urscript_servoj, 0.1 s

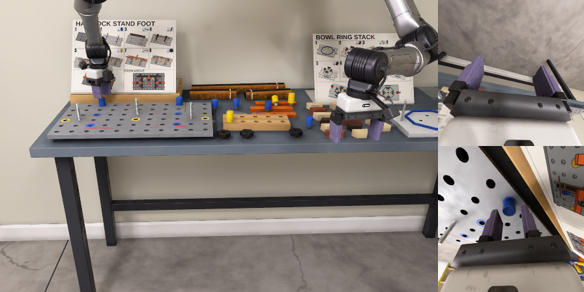R joints -45 66 -85 66 -92 -41 129, -300 -598 83, 0 0 -100, -78 63 0, 37. L joints 35 17 -61 94 38 -97 59, 446 49 180, 0 0 -100, 0 -100 0, 94. Torso joints 612. Base. Camera 1278 -462 593, -88 18 -44, 20 98 0
servoj([-0.7891, 1.1557, -1.4881, 1.1515, -1.6105, -0.7127, 2.2567]) # right
rq_move(154) # right
servoj([0.6086, 0.3009, -1.0615, 1.6373, 0.6715, -1.6894, 1.0310]) # left
rq_move(0) # left
set_torso([0.612])
set_base([0.000, 0.000, 0.0000])

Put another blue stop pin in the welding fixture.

servoj([-0.8442, 1.2085, -1.4477, 1.3658, -1.4415, -0.7349, 1.9992]) # right
rq_move(138) # right
set_base([0.000, 0.000, -0.0002])
